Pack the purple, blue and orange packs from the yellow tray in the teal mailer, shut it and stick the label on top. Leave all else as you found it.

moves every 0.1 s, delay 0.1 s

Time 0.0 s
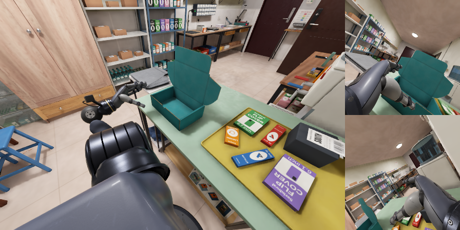C544 R603547280441514580571461559096t515488623i521606624m504606625r487607622l472604602e600599165 L466574361598516511504541409096t515512623i521394624m504394625r487393622l472396602e457634293 E558543

hold
R500499500 L500499500
R500495500e500495500 L500495500e500495500
R500491500e500490500 L500491500e500490500
R500486500e500486500 L500487500e501486499
R500483500e500483500 L500483500e501482500
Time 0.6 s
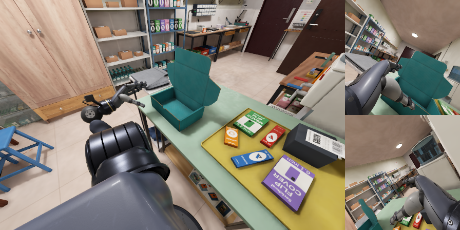C544 R603547280441514580571461559096t515488623i521606624m504606625r487607622l472604602e600599165 L466574361598517511504541409096t515512623i521394624m504394625r487393622l472396602e457634293 E558543

R500479500e500479500 L500478500e499479501
R500475500e501477501 L500475500e497478502
R500474499e502477501 L500475499e497478502
R500477499e501479500 L500478500e499479501
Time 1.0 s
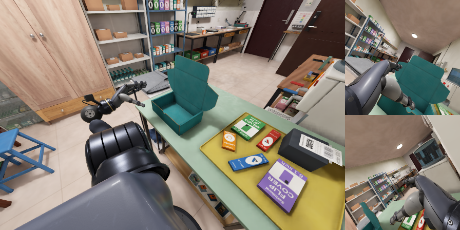C544 R603546280441514580571461559096t515488623i521606624m504606625r487607622l472604602e600599165 L466573361598517511503541409096t515512623i521394624m504394625r487393622l472396602e456633294 E558543

R500480500e500480500 L500480500e500480500
R500480500e500480500 L500480500e500480500
R499480500e500480500 L500479500e500480500
R499480500e500480500 L500480500e501480500
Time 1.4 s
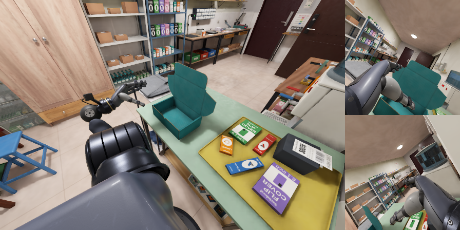C544 R603546280441514580571461559096t515488623i521606624m504606625r487607622l472604602e601598165 L466572361598517511503541409096t515512623i521394624m504394625r487393622l472396602e456633294 E558543

R500480500e500480500 L500480500e500480500
R500480500e500480500 L500480500e500480499
R500479500e500479500 L500479500e500479500
R500480500e499480500 L500480499e501479500
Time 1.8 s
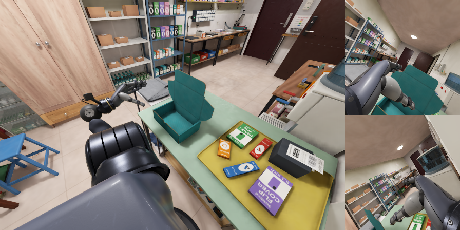C544 R603546280442514580571461559096t515488623i521606624m504606625r487607622l472604602e601597165 L466572361598517511504541409096t515512623i521394624m504394625r487393622l472396602e456632294 E558543

R500479500e500480500 L500479500e500479500
R500480500e500480500 L500480500e500480499
R500479500e500479500 L500480500e500480500
R500481500e500480499 L499481500e501480500
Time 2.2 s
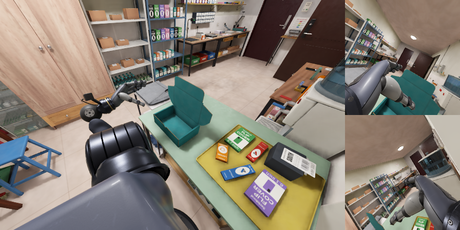C544 R603546280442514580571461559096t515488623i521606624m504606625r487607622l472604602e601598165 L466572361598517511503541409096t515512623i521394624m504394625r487393622l472396602e456633294 E558543

R500480500e500480499 L500480500e500480500
R500480500e500480500 L500480500e500480500
R500480500e500480500 L500480500e500480500
R500481500e499481500 L500480500e501480500
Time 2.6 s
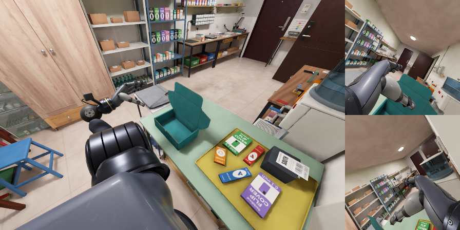C544 R603546280442514580571461559096t515488623i521606624m504606625r487607622l472604602e601598165 L466572361598517511503541409096t515512623i521394624m504394625r487393622l472396602e456633294 E558543

R500479499e500480500 L500479500e500479500
R500479499e500479500 L500479499e500479500
R500479500e500479500 L500479499e500480500
R500480500e500480500 L500480500e501480500
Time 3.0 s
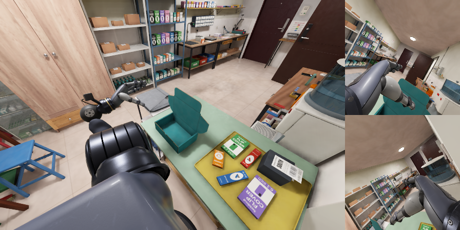C544 R603546280441514580571461559096t515488623i521606624m504606625r487607622l472604602e601598165 L466572361598517511503541409096t515512623i521394624m504394625r487393622l472396602e456633294 E558543

R500482500e499481500 L500482500e501480499
R500485500e498483499 L500485500e503481497
R500489500e498487499 L500489500e503485497
R500494500e499492499 L500494500e502492499
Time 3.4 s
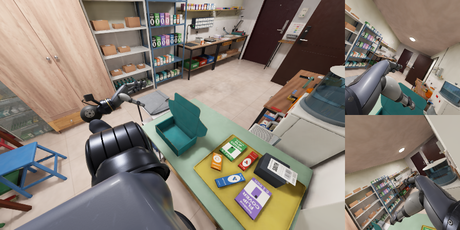C544 R603547280441514580571461559096t515488623i521606624m504606625r487607622l472604602e600599165 L466573361598517511504541409096t515512623i521394624m504394625r487393622l472396602e456634293 E558543

hold
hold
R500499500
hold
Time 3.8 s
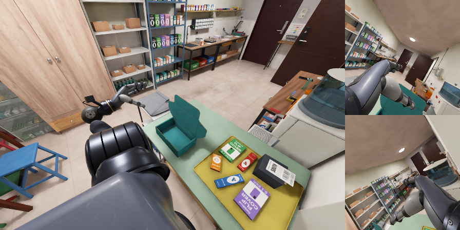C544 R603548280441514580571461559096t515488623i521606624m504606625r487607622l472604602e600599164 L466574361598516511504541409096t515512623i521394624m504394625r487393622l472396602e457634293 E558543

hold
B500500499
B500500494
B500500485
B500500475
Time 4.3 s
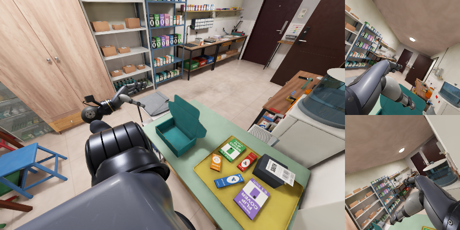C544 R603547280442514580571461559096t515488623i521606624m504606625r487607622l472604602e600599164 L466574361598516511504541409096t515512623i521394624m504394625r487393622l472396602e457634293 E558543

B500500467
R501500498 L501499499 B500500459
L501499500 B500500452
B500500445
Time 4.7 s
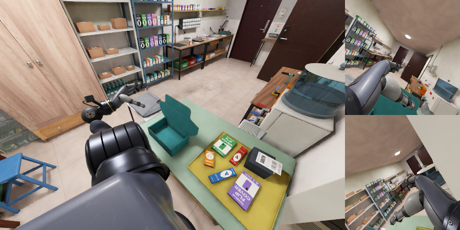C544 R603548280441514580571461559096t515488623i521606624m504606625r487607622l472604602e600599164 L466574361598517511504541409096t515512623i521394624m504394625r487393622l472396602e457634293 E558543

R500499499 L501500500 B500500439
B500500434
B500500429
B500500425
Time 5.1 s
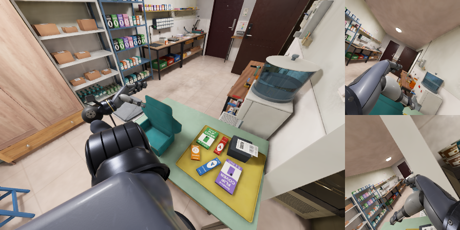C544 R603547280442514580571461559096t515488623i521606624m504606625r487607622l472604602e600599164 L466574361598516511503541409096t515512623i521394624m504394625r487393622l472396602e457634293 E558543

B500500422
B500500420
R500500499 B500500418
B500500418
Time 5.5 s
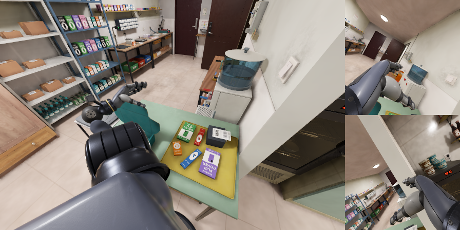C544 R603547280442514580571461559096t515488623i521606624m504606625r487607622l472604602e600599164 L466574361598516511503541409096t515512623i521394624m504394625r487393622l472396602e457634293 E558543

B500500419
B500500421
B500500424
B500500428
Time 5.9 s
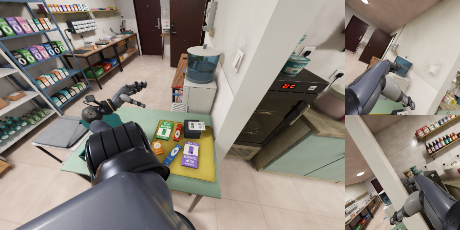C544 R603547279442514580571461559096t515488623i521606624m504606625r487607622l472604602e600599164 L466574361598517511503541409096t515512623i521394624m504394625r487393622l472396602e457634293 E558543

B500500432
B500500437
B500500444
R499500501 B500500451
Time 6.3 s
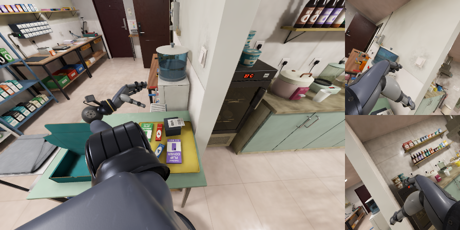C544 R603547279442514580571461559096t515488623i521606624m504606625r487607622l472604602e600599164 L466574361598517511503541409096t515512623i521394624m504394625r487393622l472396602e457634293 E558543

B500500458
L499500500 B500500465
R500499501 B500500474
L499500500 B500500482
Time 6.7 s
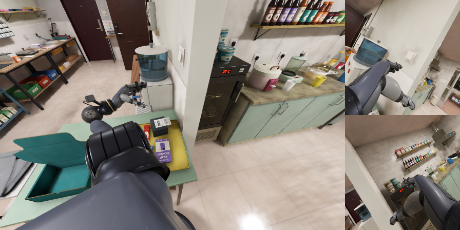C544 R603547280442514580571461559096t515488623i521606624m504606625r487607622l472604602e600599163 L466574361598517511503541409096t515512623i521394624m504394625r487393622l472396602e458634293 E558543

R499500501 L498500500 B500500491
B496500498
B487500501
B474500501
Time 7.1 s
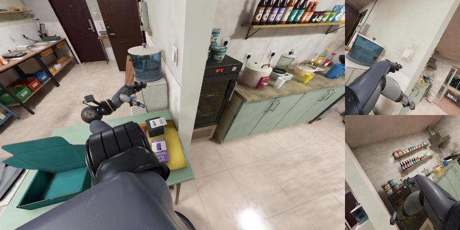C544 R603548280441514580571461559096t515488623i521606624m504606625r487607622l472604602e600599164 L465574361598517511503541409096t515512623i521394624m504394625r487393622l472396602e456634293 E558543

B462500500
B452500500
B444500500
B439500500
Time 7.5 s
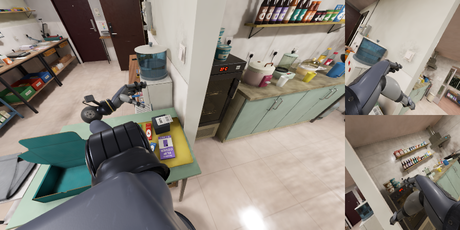C544 R603548280441514580571461559096t515488623i521606624m504606625r487607622l472604602e600599164 L465574361598517511503541409096t515512623i521394624m504394625r487393622l472396602e456634293 E558543

B437500500
B438500500
B442500501
B448500500
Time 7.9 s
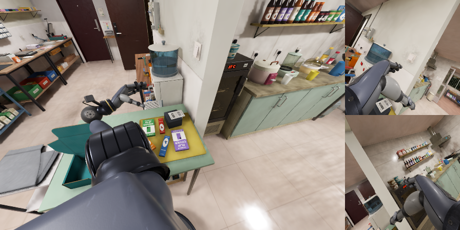C544 R603547280441514580571461559096t515488623i521606624m504606625r487607622l472604602e600599164 L466574361598516511504541409096t515512623i521394624m504394625r487393622l472396602e457634293 E558543

B457500500
B468500500
B480500500
B492500501
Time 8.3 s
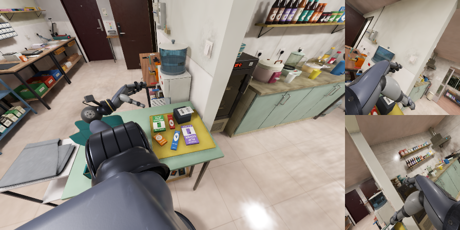C544 R603547280442514580571461559096t515488623i521606624m504606625r487607622l472604602e601599165 L466574361598516511504542409096t515512623i521394624m504394625r487393622l472396602e458634294 E558543

B500500505
B501500511
B500500519
B500500528
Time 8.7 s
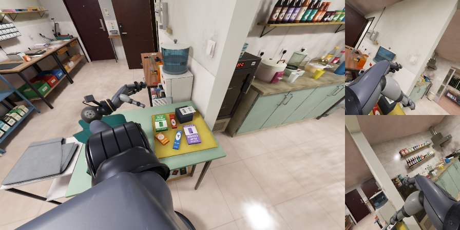C544 R603548280442514580571461559096t515488623i521606624m504606625r487607622l472604602e599599164 L465574361598517511503541409096t515512623i521394624m504394625r487393622l472396602e456634293 E558543

R497498500 B500500535
L499500500 B500500542
R501501502 L500500501 B500500548
B500500554
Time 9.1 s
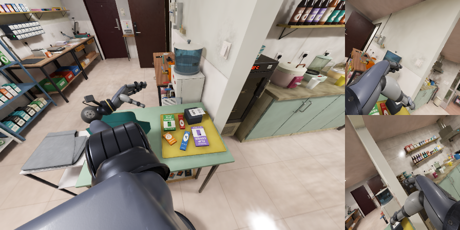C544 R603547280442514580571461559096t515488623i521606624m504606625r487607622l472604602e600599165 L465574361598516511504541409096t515512623i521394624m504394625r487393622l472396602e457634293 E558543

B500500559
R498499500 B500500565
L499500500 B500500570
B500500574
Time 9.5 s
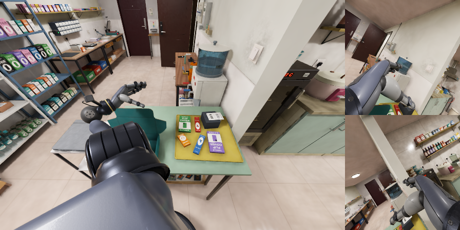C544 R603547280442514580571461559096t515488623i521606624m504606625r487607622l472604602e600599165 L465574361598516511504541409096t515512623i521394624m504394625r487393622l472396602e457634293 E558543

B500500577
L499500499 B500500579
B500500581
R499500500 B500500583
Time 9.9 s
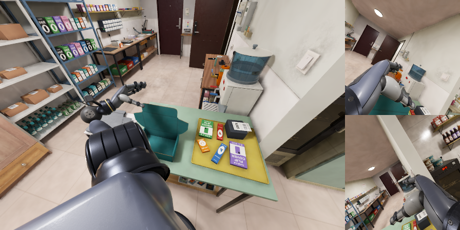C544 R603547280441514580571461559096t515488623i521606624m504606625r487607622l472604602e600599165 L465574361598517511503541409096t515512623i521394624m504394625r487393622l472396602e456634293 E558543

B500500583
B500500583
B500500582
B500500581
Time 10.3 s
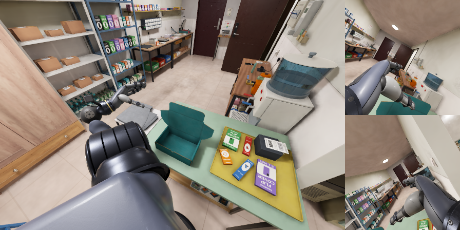C544 R603547280441514580571461559096t515488623i521606624m504606625r487607622l472604602e600599165 L465574361598517511503541409096t515512623i521394624m504394625r487393622l472396602e456634293 E558543

B500500578
B500500575
B500500571
B500500567
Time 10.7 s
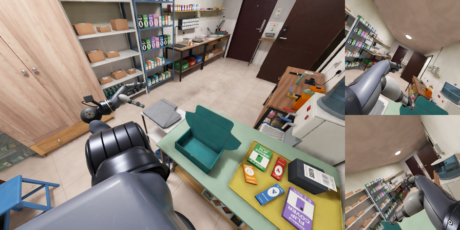C544 R603547280441514580571461559096t515488623i521606624m504606625r487607622l472604602e600599165 L465574361598517511504541409096t515512623i521394624m504394625r487393622l472396602e456634293 E558543

B500500562
L501500500 B500500556
B500500550
R501500499 B500500543
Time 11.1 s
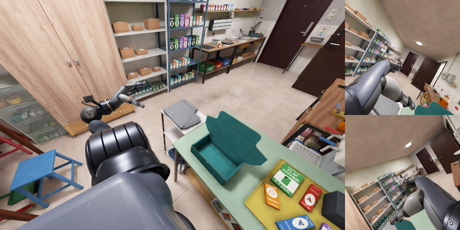C544 R603547280441514580571461559096t515488623i521606624m504606625r487607622l472604602e600599165 L465574361598517511504541409096t515512623i521394624m504394625r487393622l472396602e457634293 E558543

B500500537
B500500530
R500500499 L501499500 B500500522
B500500514
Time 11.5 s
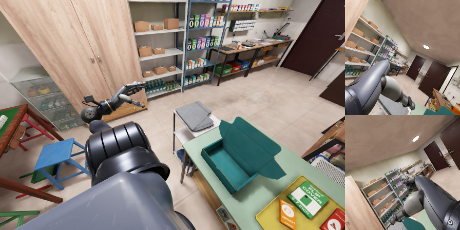C544 R603547280441514580571461559096t515488623i521606624m504606625r487607622l472604602e600599165 L465574361598516511504541409096t515512623i521394624m504394625r487393622l472396602e457634293 E558543

R501499498 B500500507
L501500500
hold
hold
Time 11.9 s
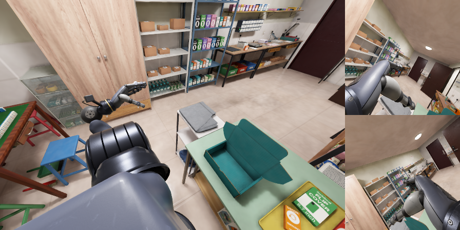C544 R603547280441514580571461559096t515488623i521606624m504606625r487607622l472604602e600599164 L465574361598517511504541409096t515512623i521394624m504394625r487393622l472396602e457634293 E558543

hold
E497500
E480501
E451503
E417506
